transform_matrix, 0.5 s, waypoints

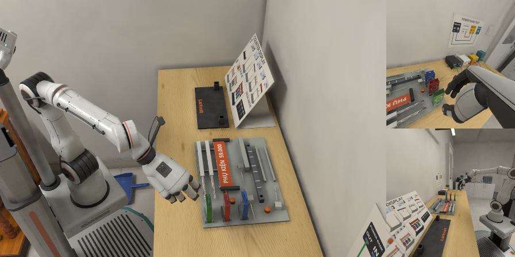R 292 -423 194, 36 8 -93, 14 -99 -3, 28, tips 22 42 177, 34 91 178, 9 91 178, -14 57 94, -30 56 84. Base. Camera -112 -1056 1168, 42 60 -68, 80 -60 -3
matrix: 0.922 0.142 0.361 0.292 0.123 -0.989 0.077 -0.423 0.368 -0.027 -0.929 0.194; gripper: 0.028; thumb: 0.022 0.042 0.177; index: 0.034 0.091 0.178; middle: 0.009 0.091 0.178; ring: -0.014 0.057 0.094; little: -0.030 0.056 0.084
base: 0.000 0.000 0.000

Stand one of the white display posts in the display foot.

matrix: 0.866 -0.352 0.356 0.336 -0.433 -0.884 0.177 -0.387 0.252 -0.307 -0.918 0.179; thumb: 0.022 0.042 0.176; index: 0.033 0.091 0.178; middle: 0.009 0.090 0.177; little: -0.030 0.056 0.085
